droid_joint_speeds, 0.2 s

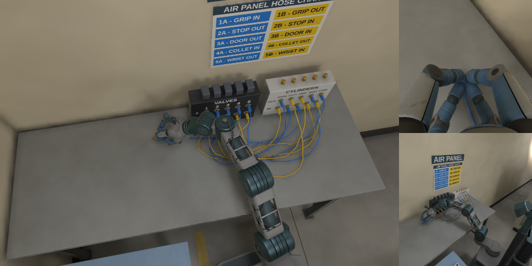R joints -7 1 38 63 -43 35 125, 786 280 61, 42 60 -68, 30 -80 -52, 10, tips 0 -16 158, 15 0 157, 0 14 157, -13 0 156. Torso joints 381. Base. Camera 176 332 1226, 43 -16 -89, -33 -94 1

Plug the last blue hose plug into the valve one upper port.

[-0.25, 0.12, -1.00, 1.22, 1.09, -0.33, 0.14, 0.92, 0.000, 0.000, 0.000, 0.000, 0.000, 0.000, 0.000, 0.000, 0.000, 0.000, 0.000, 0.000, 0.000, 0.000, 0.000, 0.00]
